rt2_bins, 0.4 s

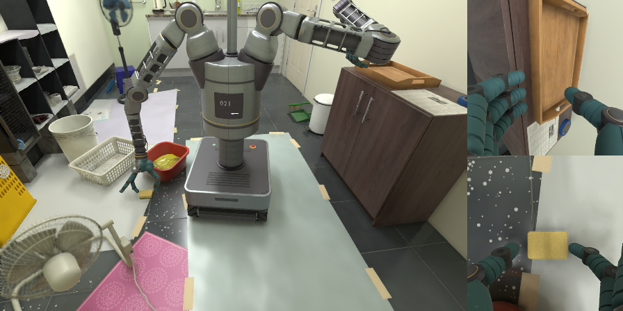R 101 -614 63, 36 8 -93, 17 -98 -2, 103, tips 0 -69 232, 37 158 212, 0 62 235, -37 161 210. L -267 815 936, -14 69 -71, -15 69 71, 79, tips 0 55 232, 37 -52 235, 0 -52 234, -37 -52 234. Camera 1314 109 1287, -81 -6 -59, -8 100 1

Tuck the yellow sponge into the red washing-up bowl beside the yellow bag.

0 133 129 110 128 128 128 133 128 132 128 128 130 126 128 125 128 128 130 127 128 128 128 128 128 128 155 128 128 128 128 128 128 128 128 128 128 128 128
